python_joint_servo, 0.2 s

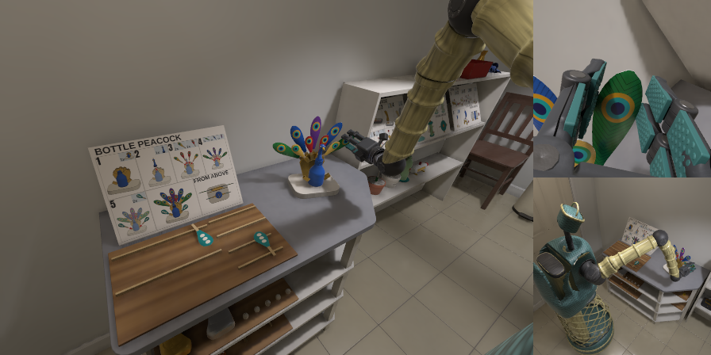R joints 119 23 -19 98 -21 71 -111, 876 -598 972, 99 -15 -6, -13 -54 -83, 43. Torso joints 676. Base. Camera 204 158 1376, 74 -40 -54, -45 -89 4
arm.servo_j([2.080, 0.396, -0.326, 1.708, -0.374, 1.240, -1.945])
arm.gripper.move(0.043)
torso.move(0.676)
base.move(0.000, 0.000, 0.000)

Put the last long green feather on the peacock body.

arm.servo_j([2.075, 0.393, -0.320, 1.709, -0.368, 1.244, -1.946])
arm.gripper.move(0.034)
